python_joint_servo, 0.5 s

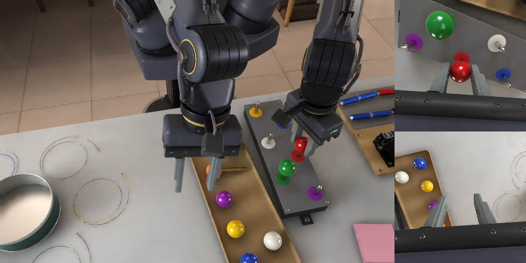R joints -18 40 -21 66 -22 63 21, 629 -260 182, 25 -22 -94, -25 -96 16, 45. L joints -15 58 18 62 -39 74 -43, 579 9 83, 4 5 -100, -99 -10 -5, 34. Torso joints 428. Camera 870 -350 664, -56 22 -80, 37 93 0
right.servo_j([-0.318, 0.699, -0.375, 1.144, -0.379, 1.107, 0.369])
right.gripper.move(0.045)
left.servo_j([-0.265, 1.013, 0.320, 1.091, -0.680, 1.290, -0.754])
left.gripper.move(0.034)
torso.move(0.428)

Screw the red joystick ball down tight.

right.servo_j([-0.317, 0.701, -0.374, 1.142, -0.379, 1.108, 0.369])
left.servo_j([-0.172, 1.053, 0.517, 1.082, -0.837, 1.365, -1.799])
left.gripper.move(0.000)
